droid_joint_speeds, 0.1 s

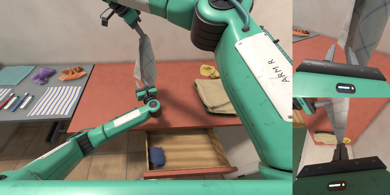R joints 113 -11 -103 44 86 -110 -68, 718 19 1229, 23 -52 -82, 92 40 0, 2. L joints 38 8 -64 96 129 89 -103, 669 34 982, 93 36 1, 36 -93 1, 37. Torso joints 655. Base. Head 0 48. Camera 135 1 1444, 67 0 -75, 0 -100 0

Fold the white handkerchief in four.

[0.00, 0.00, 0.00, 0.00, 0.00, 0.00, 0.00, 0.95, 0.09, 0.01, 0.11, -0.22, 0.08, -0.19, 0.07, 0.69, 0.000, 0.000, 0.000, 0.00, 0.00, 0.00]
